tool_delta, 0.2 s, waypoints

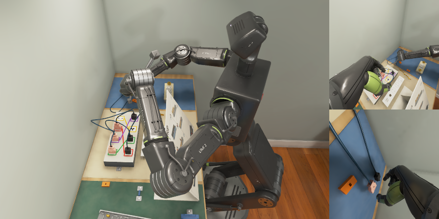R -192 906 1149, 29 67 68, -92 0 40, 29, tips 15 16 124, 15 77 125, 6 44 75, -10 41 65, -21 39 59. L -91 576 704, 29 86 42, 84 -1 -54, 23, tips 15 -21 124, 15 -74 126, 6 -43 75, -9 -40 66, -21 -39 59. Base. Camera 1768, 0 70 72, 100 -1 0

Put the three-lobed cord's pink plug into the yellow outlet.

R509500508500500500499t500500500i500500500m500500500r500500500l501500500 L500500500500500500499t500500500i500501500m500500500r500500500l500500500 B500500500
